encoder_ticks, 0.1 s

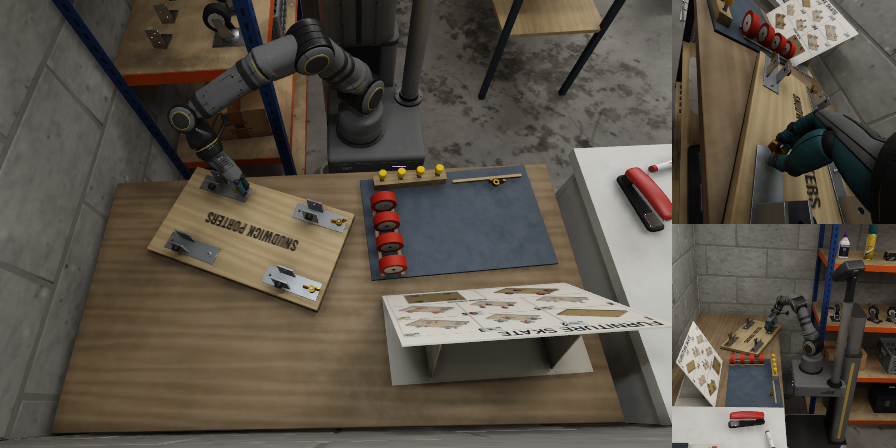R joints 43 27 -29 90 49 86 -122, 318 -315 54, 1 3 -100, 78 63 3, 7, tips 13 29 104, 20 46 105, 5 50 105. Torso joints 410. Base. Camera 842 -33 890, -44 -4 -90, 1 100 -5
2533,2358,1713,3067,2602,3030,660,7,13,29,104,20,46,105,5,50,105,410,0,0,2048

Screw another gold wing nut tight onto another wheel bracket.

2533,2361,1714,3062,2603,3032,662,0,14,39,101,19,42,104,5,44,103,410,0,0,2048
